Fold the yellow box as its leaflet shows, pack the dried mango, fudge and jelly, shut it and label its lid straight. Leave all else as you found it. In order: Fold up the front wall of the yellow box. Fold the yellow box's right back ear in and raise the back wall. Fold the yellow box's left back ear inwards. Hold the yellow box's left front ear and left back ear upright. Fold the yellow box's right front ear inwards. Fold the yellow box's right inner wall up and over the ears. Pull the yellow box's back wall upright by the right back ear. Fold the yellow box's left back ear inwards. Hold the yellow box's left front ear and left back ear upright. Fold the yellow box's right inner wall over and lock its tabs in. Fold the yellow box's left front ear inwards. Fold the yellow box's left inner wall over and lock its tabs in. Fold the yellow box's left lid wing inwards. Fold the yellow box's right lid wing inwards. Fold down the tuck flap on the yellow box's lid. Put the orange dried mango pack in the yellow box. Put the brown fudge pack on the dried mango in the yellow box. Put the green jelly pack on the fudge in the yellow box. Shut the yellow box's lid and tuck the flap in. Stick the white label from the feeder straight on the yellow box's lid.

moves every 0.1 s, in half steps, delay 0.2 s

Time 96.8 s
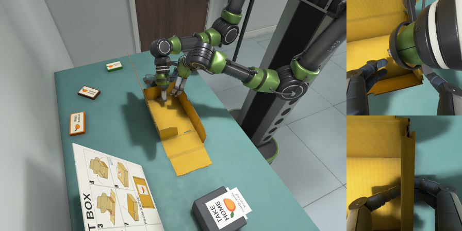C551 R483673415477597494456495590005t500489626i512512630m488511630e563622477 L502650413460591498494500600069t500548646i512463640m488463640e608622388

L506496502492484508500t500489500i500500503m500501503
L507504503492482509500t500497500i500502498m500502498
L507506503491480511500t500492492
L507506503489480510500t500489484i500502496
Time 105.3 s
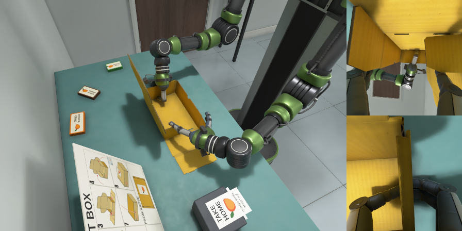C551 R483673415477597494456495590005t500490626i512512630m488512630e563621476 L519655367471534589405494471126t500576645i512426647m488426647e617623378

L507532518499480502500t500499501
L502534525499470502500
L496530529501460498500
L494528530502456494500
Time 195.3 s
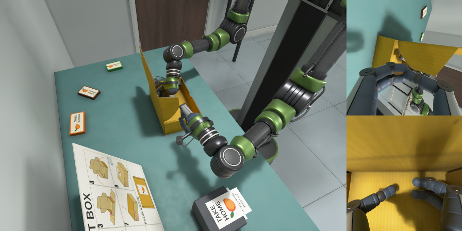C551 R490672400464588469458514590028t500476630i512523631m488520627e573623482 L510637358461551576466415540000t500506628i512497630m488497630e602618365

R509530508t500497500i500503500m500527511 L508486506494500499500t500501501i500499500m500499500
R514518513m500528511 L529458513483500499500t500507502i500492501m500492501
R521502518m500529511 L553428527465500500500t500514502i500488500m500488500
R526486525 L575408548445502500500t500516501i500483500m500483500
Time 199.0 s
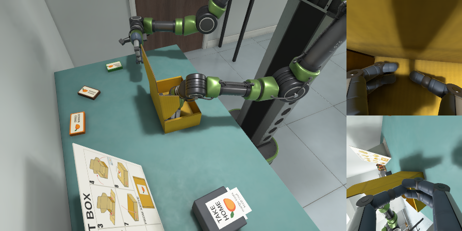C551 R464640438514551415503586552000t500496628i512504630m488506630e542615489 L494673384461589476468511594023t500518625i512478630m488478627e608622385

hold
R483498488i500499500 Li500499500
R461496474501498503500t500501500
R465496450 Lt500505504
R490496428
R533496434501500503500
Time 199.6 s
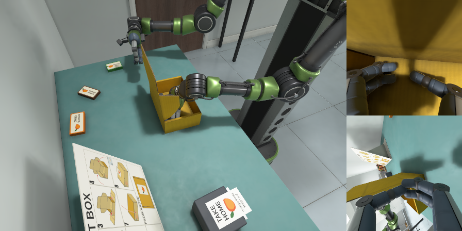C551 R460640435515551415502586552000t500496628i512504630m488506630e537613488 L494673384461589476468511594024t500518625i512478631m488478627e608622385

R568494458t500501500i500499499
R594492484
R604492497
R601492487
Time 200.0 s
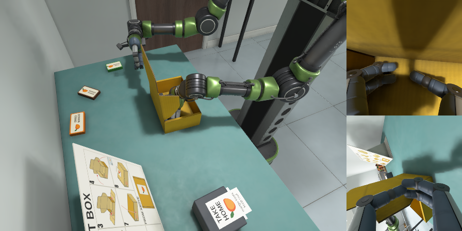C551 R468639427514552416501585552000t500496628i512504630m488506630e546617486 L494673384461589476468511594024t500519625i512477631m488478627e608622385

R594494464
R575494437
R551498413i500499500
R516502402
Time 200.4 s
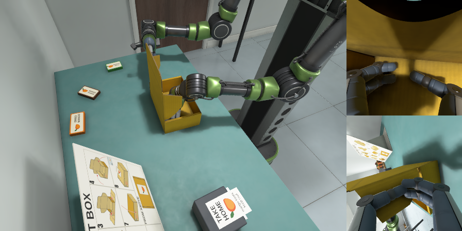C551 R483638423514552416501585552000t500496628i512504630m488506630e561622485 L494673384461589476468511594024t500519625i512477631m488478627e608622385

R486504402t500502499i500497499m500498499
R463506419t500499500i500499500m500499500
R456506442
R477502488m500501500
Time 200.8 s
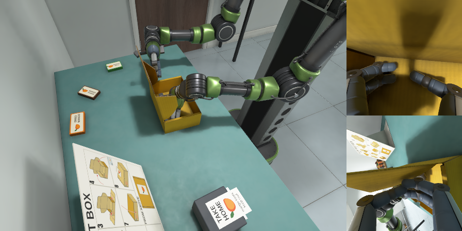C551 R483638408514551415501585552000t500496628i512504630m488506630e559621482 L494673384461589476468511594024t500519625i512477631m488478627e608622385

R512498538t500501500m500500499
R533494586
R536494618
R515486622502498501500
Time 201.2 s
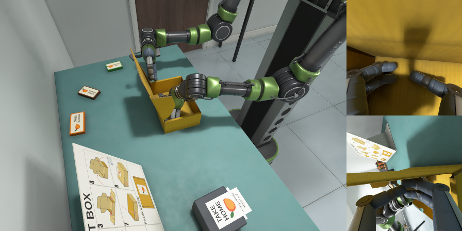C551 R482638411514551415501585552000t500496628i512504630m488506630e559621483 L494673384461589476468511594024t500519625i512477631m488478627e608622385

R489476611
R448452569508494501500
R412428523512490503500
R383406478517486505500
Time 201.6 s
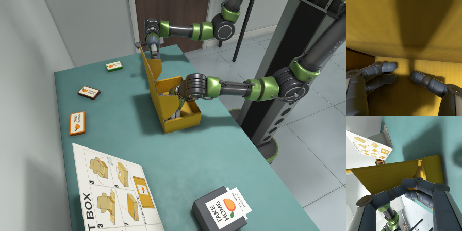C551 R482635428514552416500585553000t500496629i512504630m488506630e560621486 L494673384461589476468511594024t500519625i512477631m488479627e608622385

R373396452520484509500
R372390434521484511500
R377388423524484515500
R400392404526484520500
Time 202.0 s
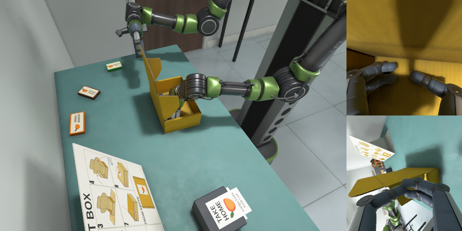C551 R462619424519561423492579561000t500496629i512504630m488506630e535612483 L494673384461589476468511594024t500519625i512477631m488478627e608622385

R431398387528484525500
R486424381526488531500
R544456384521492531500
R585492404516496529500
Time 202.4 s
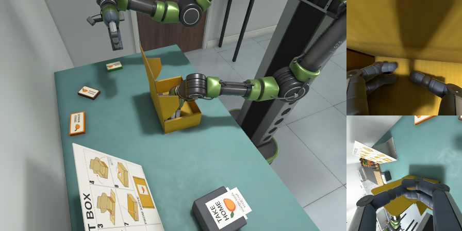C551 R449603407517574435477567571000t500496629i512504630m488506630e517597473 L494673384461589476468511594024t500519625i512477631m488478627e608622385

R604512425509498524500
R606524452503498519500
R603524473500498515500
R599520493499500513500
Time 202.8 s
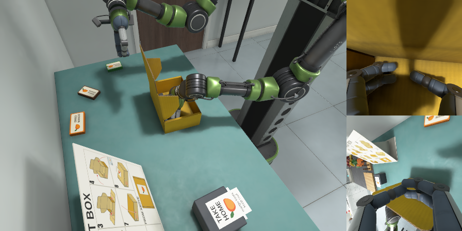C551 R463603394507581441466557575000t500496629i512504630m488506630e527604467 L494673384461589476468511594024t500519625i512477631m488479627e608622385

R598512505497500512500
R597506513496500509500
R597502518496500509500t500500499
R596504520497500507500
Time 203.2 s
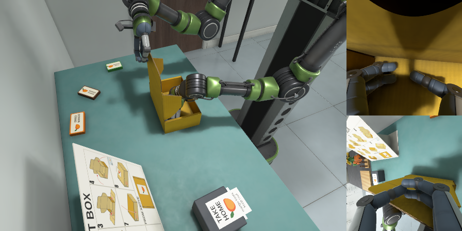C551 R481606394500580440462556574000t500496629i512504630m488507630e541613469 L494673384460589476468511594024t500519625i512477631m488479627e608622385

R594508523m500499500
R592522524499500502500
R585540526
R569564521
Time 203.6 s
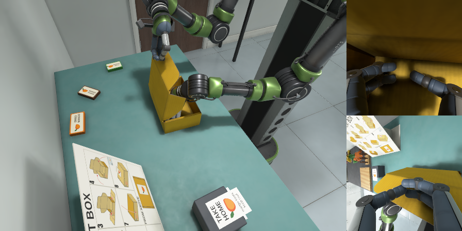C551 R494607397498579439460555573000t500496628i512504630m488507630e554619474 L494673384457587475468511594024t500519625i512477631m488479627e610622385

R550580515t500501500
R523592508
R500594500
R488576497
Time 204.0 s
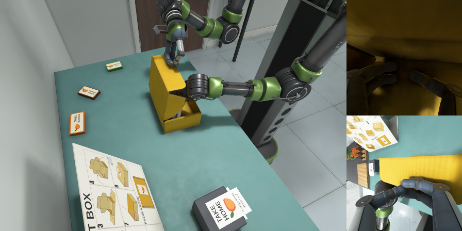C551 R504617400498579439460555573000t500495628i512503630m488506630e566622480 L494673384458587475468511594024t500519626i512477631m488479627e609622385

R489550495
hold
hold
hold
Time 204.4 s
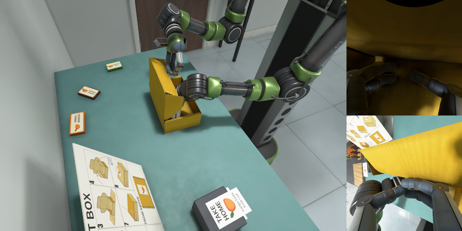C551 R502627400498579439460555573000t500495628i512503630m488506630e569623481 L494673384460589476468511594024t500519626i512477631m488479627e608622385

hold
R490514498
R488522503
R509520534
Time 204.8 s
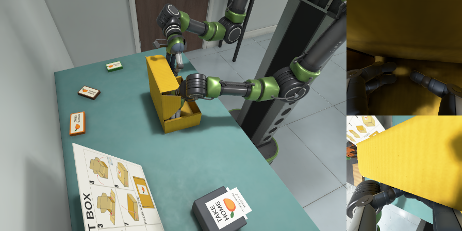C551 R502627399498579439460555573000t500496628i512504630m488506630e569623481 L494673384461589476468511594024t500519626i512477631m488479627e608622385

R535508570
R540496609
R525488628
R502484641
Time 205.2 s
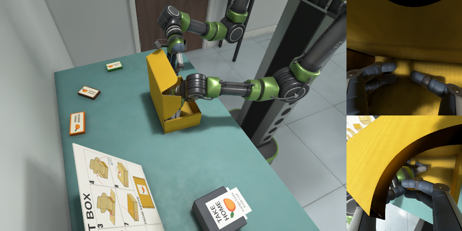C551 R505630408498579439460555573000t500496628i512504630m488506630e575624484 L494673384461589476468511594024t500519626i512477631m488479627e608622385

R487484647
R480486648
R478486641
R485490600
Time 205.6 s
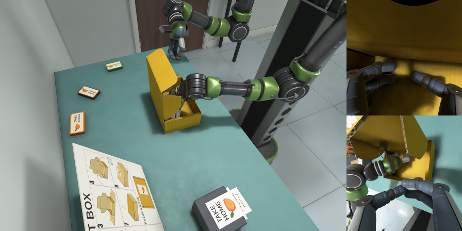C551 R504627435498579438460556573000t500496628i512504630m488506630e579624487 L494673384461589476468511594024t500519626i512477631m488479627e608622385

R491494555
hold
R498500504
hold
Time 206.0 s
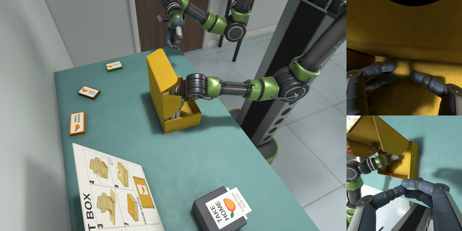C551 R503626444498579439460556573000t500496628i512504630m488506630e577624487 L494673384461589476468511594024t500519626i512477631m488479627e608622385

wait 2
R466508507506508501500t500500501i500500501m500501500 L510508502t500505504m500497503
R433518515515516500500t500486512i500513511m500513511 L517496505t500508507i500495505m500493508
R396528523522526501500t500458521i500545520m500543520 L524478510t500521516i500485512m500484514
R379536528526532500500t500436516i500563515m500558516 L532462516502502501500t500527518i500476515m500476517
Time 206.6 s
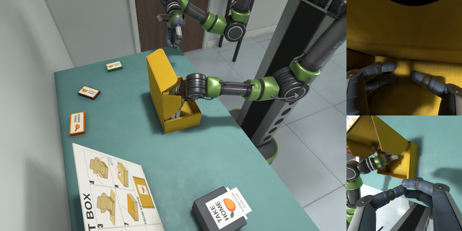C551 R501626445497580440461554575000t500495629i512504631m488507630e574624487 L495673384461589476468511594024t500519626i512477631m488479628e608622385

R363540535530538502500t500443505m500554505 L555444530510502507500t500525514
R352542536534540502500i500529497 L579428543519502512500t500521508i500488505m500488506
R342544538536544502500i500515496m500515497 L595404548517500516500t500511502m500495502
R337544539536544502500 L599388538t500496496i500506496m500507494
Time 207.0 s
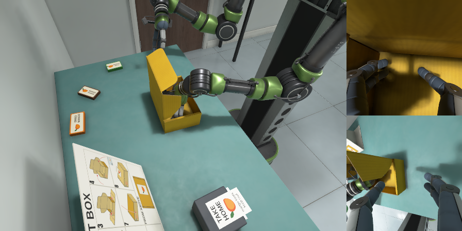C551 R480633450488588454476543587114t500433648i512563650m488565649e561622488 L500666387460589479468508595073t500545645i512454646m488456645e617623385

R335546538536546502500 L593374521505496504500t500497499i500505498m500505496
R334548537536546502500t500499500 L587366496504494495500t500495500i500506496m500507494
R331548538538546503500 L590386454506490487500t500493493i500506493m500505493
R334548537538544503500 L594422414507488479500t500493493
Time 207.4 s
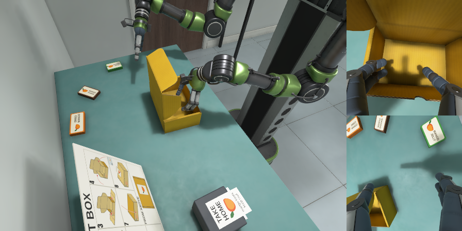C551 R453640457480595476499524597126t500426645i512573647m488574647e544616487 L515648393455588484467500595071t500546644i512457644m488459642e630624386

R355540533533538504500 L591482380507488479500t500494493i500504493m500504493
R384532526527532503500 L582528370506490481500t500495493i500504493m500504493
R427518517518520503500 L560544395506492487500t500495493i500504493m500505495
L538538432t500495493i500505495m500505497
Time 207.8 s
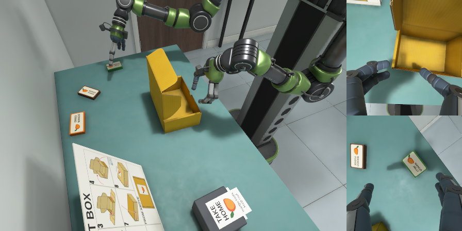C551 R427648463477597500522505598126t500425645i512574646m488574647e527607484 L529637380464592485462500592057t500539637i512464636m488466634e633623388

R489502504 L519522467t500495496i500505498m500505500
Lt500495498i500505500m500505500
Lt500496499i500505500m500505500
Lt500495500i500505500m500505500
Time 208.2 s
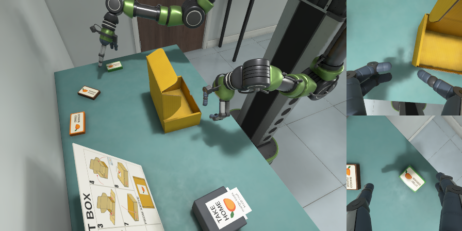C551 R420650465476597507528500596126t500425645i512574646m488574647e524605483 L535643368468594486460500592045t500532630i512470630m488471631e635623389

Lt500495500i500505500m500505500
Lt500495500i500505500m500505500
Lt500495500i500505500m500505500
Lt500495500i500505500m500505500
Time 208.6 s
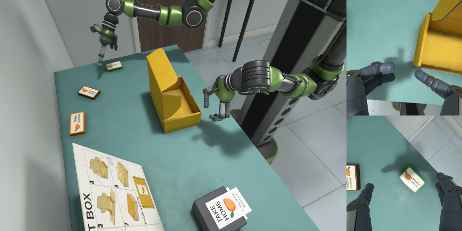C551 R420650465476597507528500596126t500425645i512574646m488574647e524605483 L536643368468594486459500591032t500526630i512477631m488478631e635623389

R504498502 L505498498t500495500i500505500m500505500
L508496497t500495500i500505500m500505500
Lt500495500i500505500m500505500
Lt500495500i500505500m500505500
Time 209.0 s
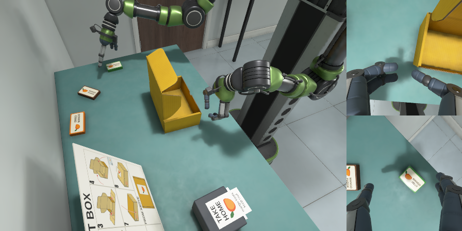C551 R420650465476597507528500596126t500425645i512574646m488574647e524605483 L536643368468594486459500591022t500521630i512481631m488483631e635623390

Lt500495500i500505500m500505500
L502500501t500495500i500505500m500505500
Lt500495500i500505500m500505500
Lt500495500i500505500m500505500
